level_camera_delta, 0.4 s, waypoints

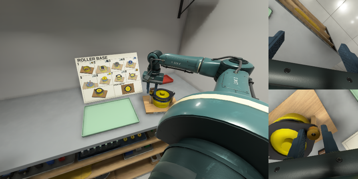R 104 383 526, 0 100 0, -96 0 29, 32. L -372 172 116, 0 100 0, -67 0 -74, 110. Base. Head -48 35. Camera 495, 0 57 82, 100 0 0

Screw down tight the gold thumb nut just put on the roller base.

R500500500499430500468 B500500500
